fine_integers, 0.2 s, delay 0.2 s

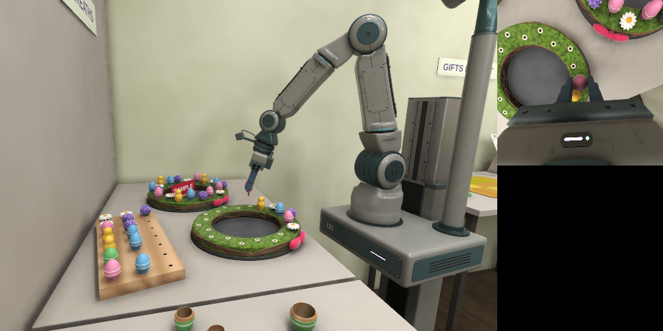R 400 -213 109, 28 -14 -95, -46 -89 -1, 27. Base. Camera 753 641 358, -37 -91 -19, -93 37 3
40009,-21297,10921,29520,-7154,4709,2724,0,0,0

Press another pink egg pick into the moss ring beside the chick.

39233,-21639,8253,29506,-7147,4664,1501,0,1,1
